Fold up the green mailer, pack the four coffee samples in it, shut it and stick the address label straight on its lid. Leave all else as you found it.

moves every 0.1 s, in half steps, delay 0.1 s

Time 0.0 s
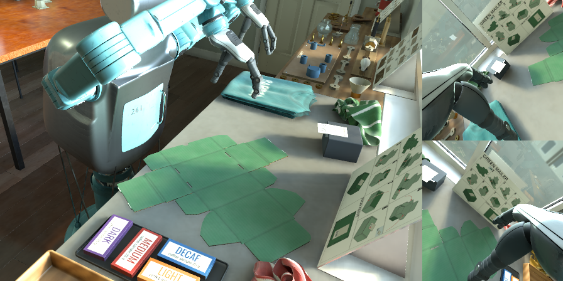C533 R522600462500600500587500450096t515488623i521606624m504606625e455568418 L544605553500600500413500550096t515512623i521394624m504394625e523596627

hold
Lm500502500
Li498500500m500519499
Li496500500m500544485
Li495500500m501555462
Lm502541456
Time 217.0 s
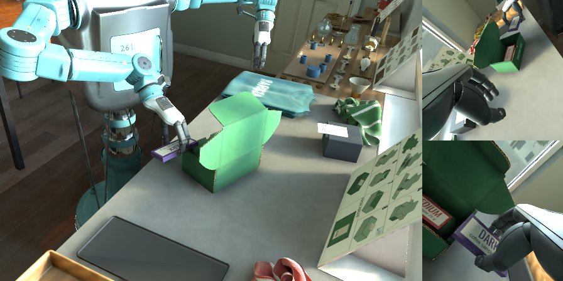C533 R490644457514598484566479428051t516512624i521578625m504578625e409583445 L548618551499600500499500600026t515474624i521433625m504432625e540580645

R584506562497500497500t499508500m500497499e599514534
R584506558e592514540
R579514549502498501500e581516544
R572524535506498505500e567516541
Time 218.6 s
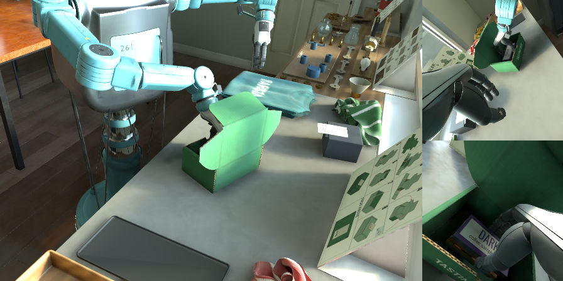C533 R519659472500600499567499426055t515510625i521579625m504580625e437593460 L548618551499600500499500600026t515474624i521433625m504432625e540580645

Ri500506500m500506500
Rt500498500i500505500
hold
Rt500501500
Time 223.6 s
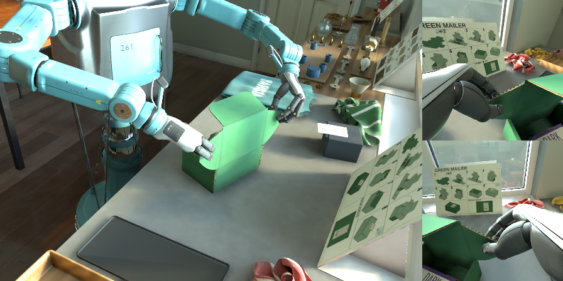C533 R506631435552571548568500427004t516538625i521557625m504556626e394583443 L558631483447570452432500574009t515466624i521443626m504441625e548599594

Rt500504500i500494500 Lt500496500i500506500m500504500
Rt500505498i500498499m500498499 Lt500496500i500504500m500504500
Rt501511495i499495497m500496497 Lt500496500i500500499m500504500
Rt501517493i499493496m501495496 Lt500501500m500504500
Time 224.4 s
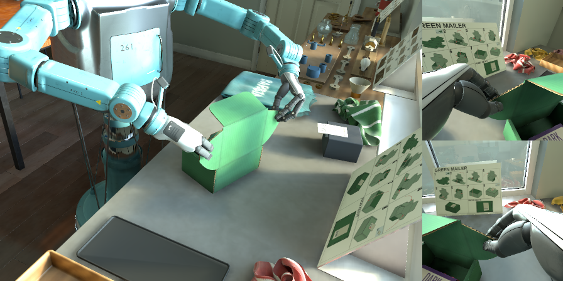C533 R506631435552571548568500427000t515541624i521554625m505554625e394583443 L558631483448570452432500574000t515462624i521448626m504447624e548598594

Lt501484494
Lm500503499
hold
hold
R497500501500512500500 L497500503500488500500
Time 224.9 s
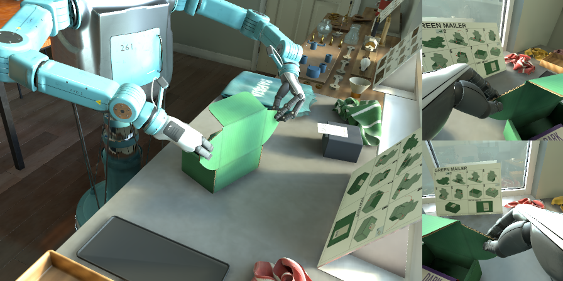C533 R506631435552571548568500427000t515541624i521553625m505554625e394583443 L558631483448570452432500574000t515462624i522449626m505448624e548598594

R495502506499524502500 L494502504500476500500e502504521
R493502510500528500500 L493502506500470500500
R495502511502532501500e484538501 L490502507500468500500
R495502511502544501500e489554504 L488502508500458500500
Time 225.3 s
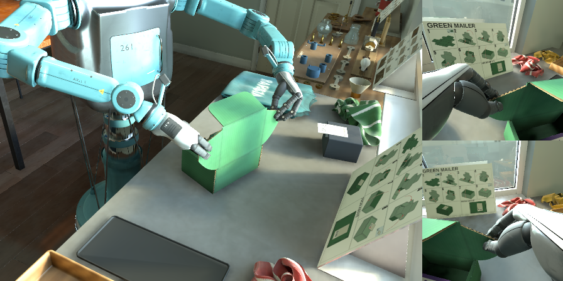C533 R505631436557571540558500418000t515541624i521553625m505554626e393582443 L558631484455571445422500563000t515462624i522450626m504447625e548599597

R494502513500550500500 L486502507500450500500
R494500517499546497500 L481500507499454502500
R493500521501538498500t503516495i500493497m500491496 L477500507499462502500
R493500525500534500500 L474500508500468500500
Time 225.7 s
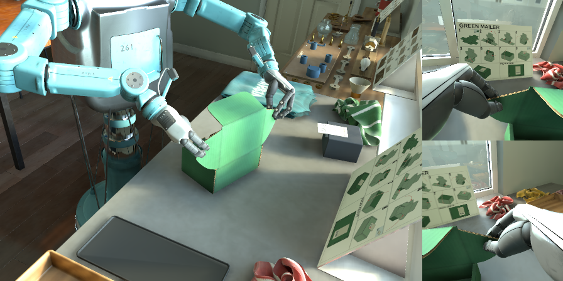C533 R504631438568571518525500403000t514541624i521553625m504556626e393592444 L555631486477571433405499532000t514461624i521450626m504446625e547605598

R494502532501534498500 L468502507497468501500t504484494m500506497
R496504547501536489500t505515494m500489495 L455504506488466501500
R498506556501534478500e543536513 L446504504479464502500
R504506550501530474500e539542516 L450504499473468501500
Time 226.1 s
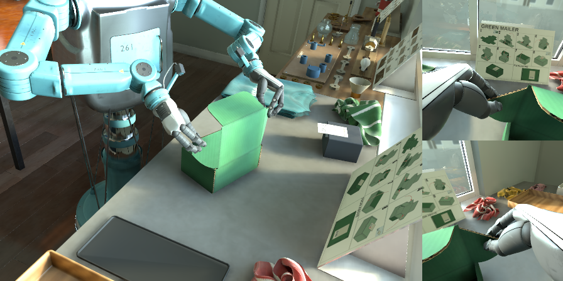C533 R502631444574567499499499400000t515542624i522554625m503555626e399598446 L549631488495567426400500507000t515461624i522449626m504447624e543613594

R508508536497526472500i499490496m501493497e535558525 L460506495471474500500m500503499
R508510530497526472500t502516494m501496498e529576533 L468508494472476498500
R511510534495526472500e535586544 L466508489472474498500
R524512544493530473500e555592562 L455512477473470497500
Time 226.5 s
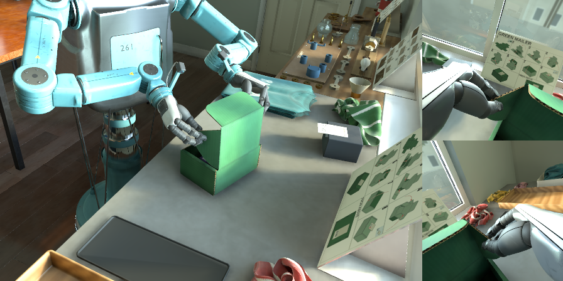C533 R503631450583553483481499402000t517541625i522555626m504552625e404607450 L543631487510552415401500489000t516461624i522448626m504448624e538620592

R527518552495530473500t500516494e560590576 L449516477474470495500e433558443
R508528550496516476500e524576564 L452524494476484496500i498514494m500501499e437560480
R490536542493502481500t496514494m501491496e485560544 L460534510480498495500e451554520
R480542530495494487500e462550531 L469538519486506496500t498485495m501504498e464544541
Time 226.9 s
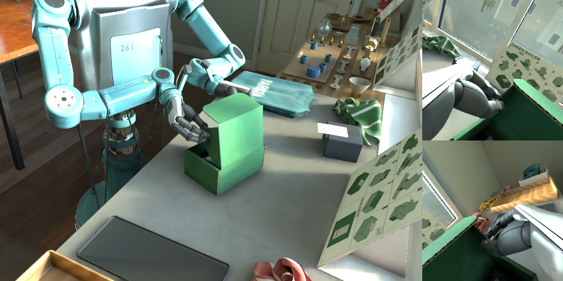C533 R505635457586534463460500408001t519541624i522559626m504557626e411628465 L536635486530533411405499468001t518461624i521444627m504446625e524634586

R478546523498490490500e451542526 L477542521490510498500e470538548
R477548516499488493500e446534522 L486546520494512499500e474530552
R482546511499488497500e450526517 L492542518496512498500e480522548
R490530507500490500500e470514508 L496528509e489512528
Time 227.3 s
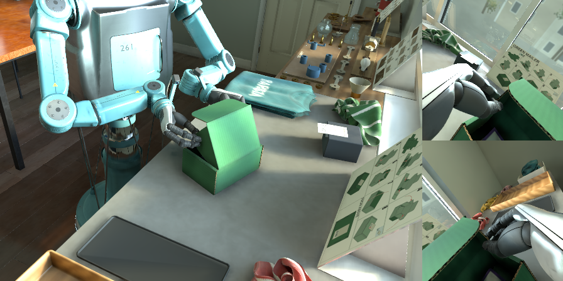C533 R499642461590526465464500407001t516541624i522557626m504556626e402635469 L532642491527526407404500472001t515461624i521445627m505445625e519641596

hold
hold
hold
R501502503
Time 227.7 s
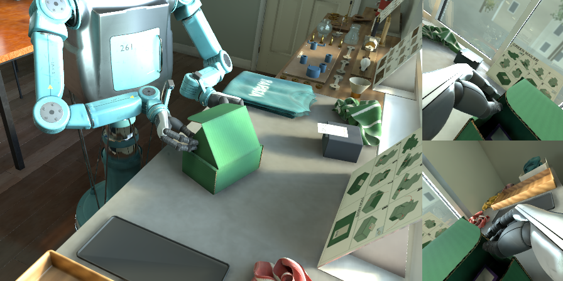C533 R498644461591525467466499406001t515540624i522556626m504556626e400636470 L532644492526524407404500473001t514462624i521445627m505446625e518641597

R500498500t501511497i499491497m500493497e492504503
R500498500t500504499i499497499m500498499e493506506 Lt503484494i499516494
Rt501500500i500501500m500501500 L497508497
R502500501t501500499i500502500m500502500
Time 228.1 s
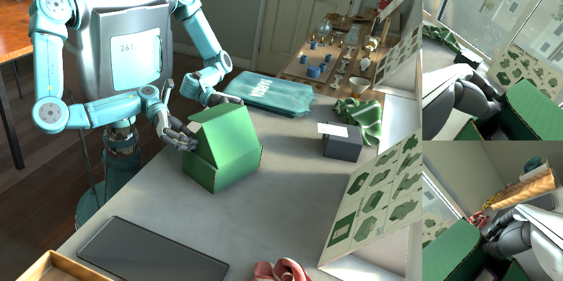C533 R498643461591526468467500406003t515539625i522557626m504556626e399636470 L532644492526524407404500473001t515462624i521446627m505446625e518641597

Rt501499499i500502500m500503500
Rt500498500i500502500m500503500
Rt500494500i500505500m500506500
Rt500491500i500508499m500507499
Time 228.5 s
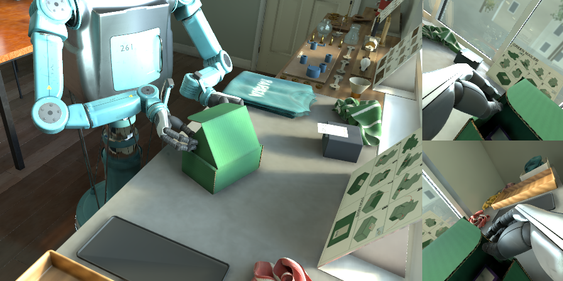C533 R498643461591526468467500406007t515537624i522560626m504559626e399636470 L532644492526524407404500473001t515462624i521446627m505446625e518641597

Ri499508499
Ri499503499
R500500500i499499500
R492494507e491508509
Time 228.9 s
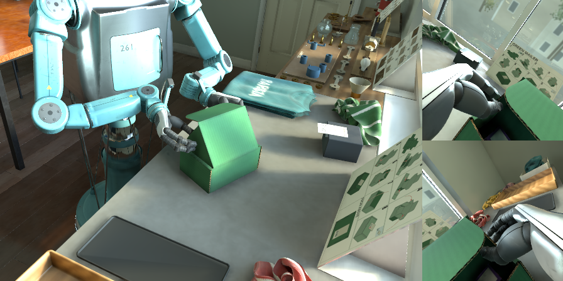C533 R498643461591526468467500405022t515529624i521567625m504565625e399636470 L532644492526524406404500474000t515462624i521446627m505447625e518641597

R482490516m500499500e482518520
R473486525e474524528
R463482527t500502500i500498500m500497500e468522527
R444470512t500504500i500496500m500495500e452508509
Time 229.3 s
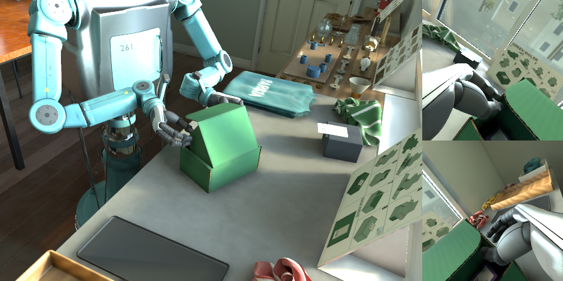C533 R493640466591526469468500405020t515529624i521565625m504564625e394640475 L532644492525524406403500474000t515462624i521446627m505447625e518641597

R434458496500498500500m500495500e436500500
R457442513499488506500t500503500i500496500m500495500e459494494 L500506500504502502500
R490430542500476513500t500503500i500496500m500495500e502488486 L500506500
R518428557502464521500t500503500i500496500m500495500e534482474
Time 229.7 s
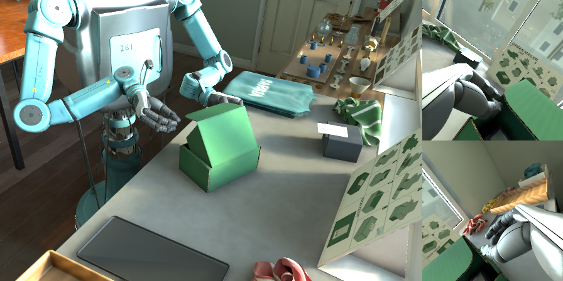C533 R484631469592530474473499404011t515533624i521560625m504559625e386640475 L532644492525525406403500474000t515462624i521447626m505447625e518641597

R536436556499456526500t500503500i500496500m500495500e552474467
R555452547499454526500t500503500i500495500m500495500e565468464 L501506498
R575470538501452527500t500503500i500495500m500496500e569462465
R583486525501454527500t500503500i500495500m500497500e565458468
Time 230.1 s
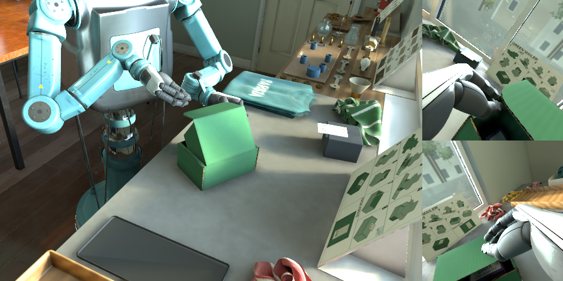C533 R493619481589546503505497400002t515537624i521555625m504553625e396635468 L532644492525525406403500474000t515461624i521447626m505447624e518641597

R577496513501460522500t500503500i500496500e554460474 Lt503484494m500502499
R548500504500476513500t500503501e529474485
R518500499t500504501
R503500499t500502500
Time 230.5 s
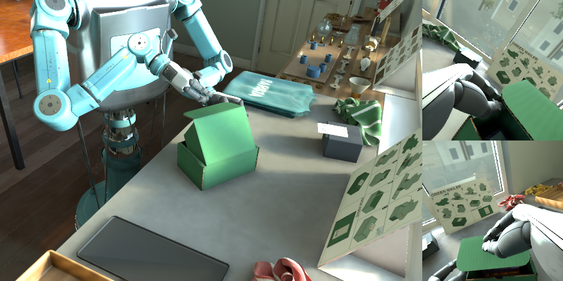C533 R505619485578558523529499404000t515540625i521552626m504550625e407627463 L532644492525525406403499474000t516461624i521447626m505447624e518641597

Rt500505498i500496498m500499499
Rt500507497i500494498m500498499
Rt500504499i500496499m500499500
R501502498t500503499m500499500
hold
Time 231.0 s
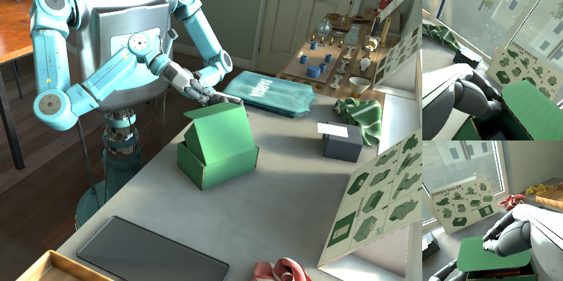C533 R505619484578558523528500404000t515541625i521551626m504549625e407627463 L532644492525525406403500474000t516461624i521447626m505447624e518641597

Rt500502499i499498499m501500500
hold
Rt501503499i500498499
Rt501504499i500497499
R500512504502508501500 L501502498
